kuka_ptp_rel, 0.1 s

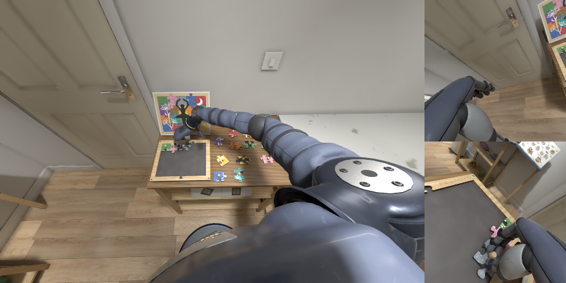R joints 57 21 -75 51 102 -53 -70, 598 -89 30, 0 1 -100, 15 99 1, 8, tips 15 35 124, 24 57 125, 7 58 125, -10 40 65, -21 39 58. L joints 48 117 -36 143 89 -55 42, 351 356 385, 0 0 -100, -100 0 0, 96, tips 15 12 123, 21 -106 124, 4 -106 125, -13 -107 122, -28 -104 102. Torso joints 796. Base. Head -26 54. Camera 116 -32 697, 53 -26 -81, -44 -90 0

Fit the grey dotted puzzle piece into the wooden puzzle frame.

R: PTP_REL {A1 0.03, A2 0.03, A3 0.00, A4 0.07, A5 -0.01, A6 -0.02, A7 0.05}
R: GRIP(6.3)
L: PTP_REL {A1 -0.01, A2 -0.01, A3 0.05, A4 0.03, A5 -0.01, A6 -0.03, A7 0.04}
